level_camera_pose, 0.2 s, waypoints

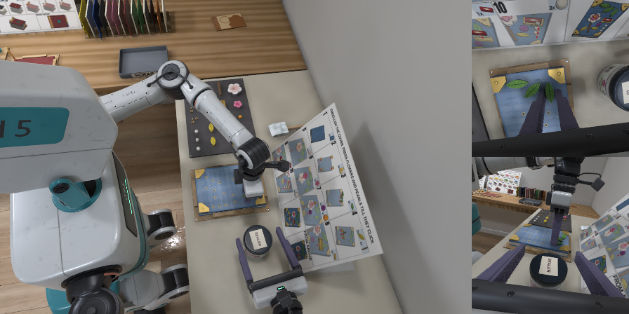R 90 803 201, -26 31 92, 96 0 28, 105. L 64 862 354, 0 100 0, 16 0 -99, 23. Base. Camera 898, 3 87 49, 100 -3 0
R523701300474531592596500528105 L516716338500600500516500401023 B500500500

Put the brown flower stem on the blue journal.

R523701300474531591596500528105 L516712339
